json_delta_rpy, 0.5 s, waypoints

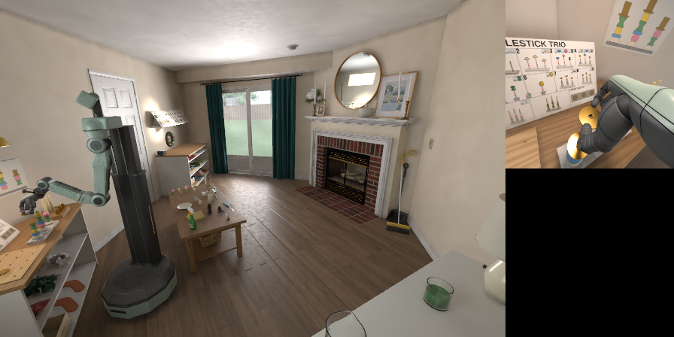R 309 -490 198, 37 -8 -92, -21 -98 0, 26, tips 22 24 130, 22 86 131, 8 54 76, -14 51 68. Base. Camera 1353 1292 853, -94 -16 -29, -15 99 -4

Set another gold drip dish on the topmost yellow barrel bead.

{"arm": {"position": {"x": -70.5, "y": -19.8, "z": 10.7}, "rotation": {"roll": 0.2, "pitch": 0.4, "yaw": -2.8}, "grip": 0.10, "thumb": {"thumb_x": 0.4, "thumb_y": 10.3, "thumb_z": -3.5}, "index": {"index_x": 1.2, "index_y": -10.5, "index_z": -3.6}, "middle": {"middle_x": 0.0, "middle_y": 0.0, "middle_z": -0.1}, "ring": {"ring_x": 0.0, "ring_y": 0.0, "ring_z": -0.1}}}
